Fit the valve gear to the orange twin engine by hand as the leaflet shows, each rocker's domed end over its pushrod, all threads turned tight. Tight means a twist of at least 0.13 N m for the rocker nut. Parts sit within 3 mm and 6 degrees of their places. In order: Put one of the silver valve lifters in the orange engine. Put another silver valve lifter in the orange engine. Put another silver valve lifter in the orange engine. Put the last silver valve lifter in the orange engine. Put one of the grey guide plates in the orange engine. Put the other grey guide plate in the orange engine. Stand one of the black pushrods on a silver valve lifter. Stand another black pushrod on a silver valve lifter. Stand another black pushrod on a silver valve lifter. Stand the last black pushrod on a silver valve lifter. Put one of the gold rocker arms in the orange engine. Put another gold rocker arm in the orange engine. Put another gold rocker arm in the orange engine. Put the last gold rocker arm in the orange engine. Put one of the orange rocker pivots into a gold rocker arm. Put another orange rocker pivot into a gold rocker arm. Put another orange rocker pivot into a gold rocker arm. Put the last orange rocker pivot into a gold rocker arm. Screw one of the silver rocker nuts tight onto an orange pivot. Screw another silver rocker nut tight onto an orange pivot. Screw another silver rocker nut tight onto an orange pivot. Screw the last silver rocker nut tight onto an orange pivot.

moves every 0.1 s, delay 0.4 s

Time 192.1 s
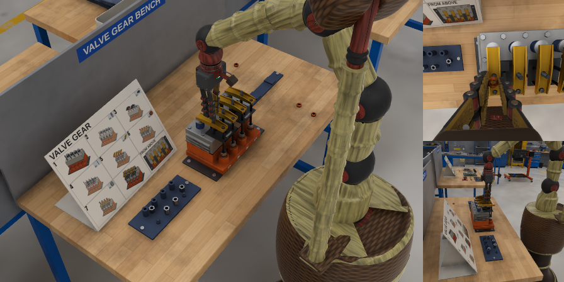C547 R492802569501600500558499581017e562676515

R502498501
hold
hold
R502499500
hold
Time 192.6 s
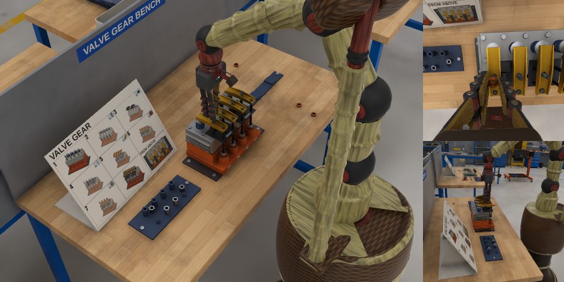C547 R492803569501600500558500581017e562676515

hold
R502499500
R502501500
R503503500
R503504500
R502504500
R502503500
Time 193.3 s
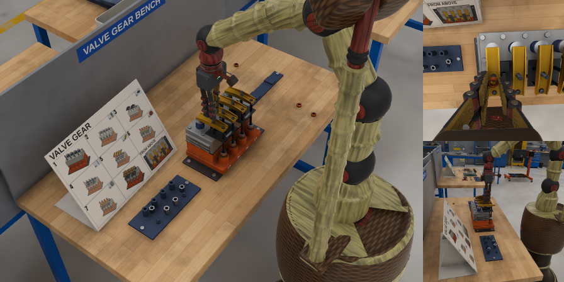C547 R493803569501600500558500581017e562676515

R502504500500499500500
R502504500
R501504500
R501503500
